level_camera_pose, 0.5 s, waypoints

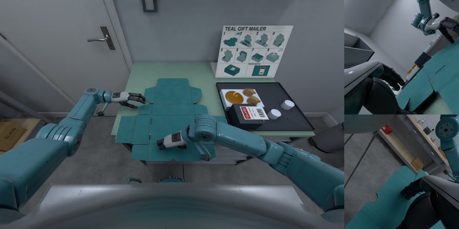R 3 528 171, 0 100 8, -100 0 0, 95, tips 15 -8 124, 22 102 125, 4 102 126. L -184 498 402, 67 73 12, -74 67 2, 59, tips 15 -10 125, 21 -84 126, 4 -84 126. Base. Head 0 56. Camera 540, 0 83 56, 100 0 0
R501632293500600508400500500095t500500500i500500500m500500500 L454625350567573512426567502059t500500500i500500500m500500500 B500500500 E500500

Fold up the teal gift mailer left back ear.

R501634293500598518400500500096t500500501i500500501m500500499 L462625351567573512426567502060 E501499
